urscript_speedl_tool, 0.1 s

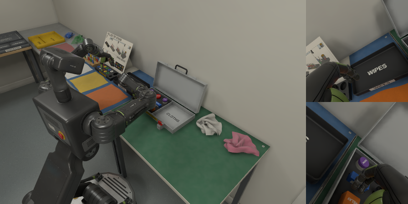R -126 879 1193, 1 100 0, 77 -1 64, 39, tips 15 20 124, 24 73 125, 6 74 125, -10 40 66, -21 39 59. L -340 693 1294, 0 100 0, -62 0 -79, 82, tips 15 3 124, 24 -92 126, 6 -96 125, -10 -40 66, -21 -39 60. Base. Camera 937, -1 62 79, 100 2 0

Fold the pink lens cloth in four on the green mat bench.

speedl(in_tool([-0.008, -0.003, -0.194, 0.00, 0.00, -0.29]), a=5) # right
rq_move(149) # right
set_thumb([0.000, 0.000, 0.000]) # right
set_index([0.000, 0.000, 0.000]) # right
set_middle([0.000, 0.000, 0.000]) # right
set_ring([0.000, 0.000, 0.000]) # right
set_little([0.000, 0.000, 0.000]) # right
speedl(in_tool([0.079, 0.007, 0.041, -0.01, 0.00, 0.14]), a=5) # left
rq_move(90) # left
set_thumb([0.000, -0.042, -0.005]) # left
set_index([-0.001, 0.071, 0.002]) # left
set_middle([0.000, 0.062, -0.001]) # left
set_ring([0.000, 0.000, 0.000]) # left
set_little([0.000, 0.000, 0.000]) # left
set_base([0.000, 0.000, 0.00])
